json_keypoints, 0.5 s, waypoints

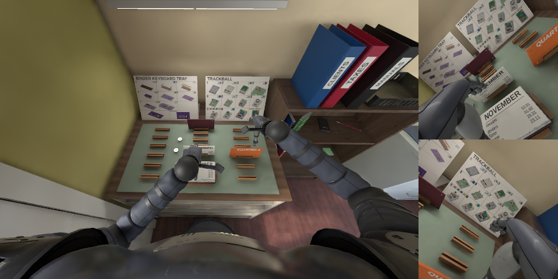R 558 -216 175, 17 0 -99, 99 -1 17, 96, tips 15 -19 119, 21 113 120, 4 113 121, -13 114 118, -27 106 101. L 407 54 134, 4 3 -100, -100 5 -4, 96, tips 14 24 117, 21 -112 121, 4 -112 122, -12 -112 118, -27 -106 101. Base. Head 0 54. Camera 123 0 717, 58 0 -81, 0 -100 0
{"right": {"points": [537.6, -215.8, 293.1, 500.8, -215.1, 165.0, 615.1, -216.5, 184.6], "thumb": [15.0, -18.9, 118.9], "index": [21.4, 112.9, 120.3], "middle": [3.7, 113.3, 121.2], "ring": [-12.6, 114.0, 118.0], "little": [-27.1, 106.3, 100.9]}, "left": {"points": [402.0, 50.1, 254.1, 348.9, 57.1, 132.0, 464.7, 51.1, 136.5], "thumb": [14.4, 23.5, 116.6], "index": [21.1, -111.9, 120.8], "middle": [3.6, -112.2, 121.9], "ring": [-12.3, -112.2, 118.2], "little": [-27.1, -105.9, 101.2]}, "base": [0.0, 0.0, 0.000], "head": [0.001, 0.949]}

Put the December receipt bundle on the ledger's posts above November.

{"right": {"points": [537.5, -215.7, 293.1, 500.6, -214.9, 165.0, 614.9, -216.3, 184.7], "thumb": [14.9, -20.0, 119.0], "index": [21.2, 113.0, 120.8], "middle": [3.8, 113.3, 121.2], "ring": [-12.6, 114.2, 117.9], "little": [-28.1, 110.3, 97.8]}, "left": {"points": [402.0, 50.0, 258.7, 348.8, 57.2, 136.7, 464.5, 50.9, 141.0], "thumb": [15.9, 21.5, 117.7], "index": [21.1, -111.8, 121.0], "middle": [3.6, -111.2, 122.4], "ring": [-12.3, -113.1, 117.7], "little": [-28.1, -106.8, 100.5]}}
